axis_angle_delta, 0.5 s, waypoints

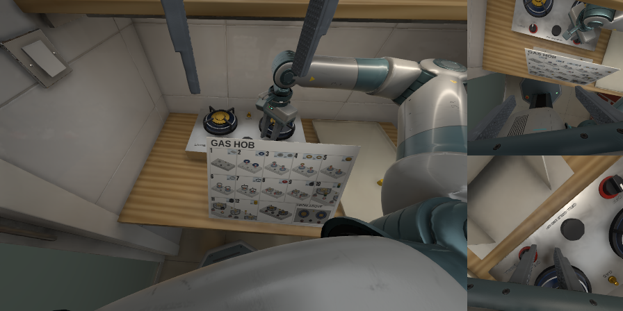R 492 -265 137, 1 1 -100, 94 33 1, 37. L 309 -96 495, -1 -1 -100, 0 -100 1, 128. Base. Camera 126 -23 586, 57 -16 -80, -27 -96 0

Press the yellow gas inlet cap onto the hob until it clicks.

right position: -7.3 -13.1 -0.7; rotation: -0.02 0.00 1.00 36.8
left position: 0.0 0.0 0.0; rotation: 0.38 -0.92 -0.05 0.1
base: 0.0 0.0 0.0
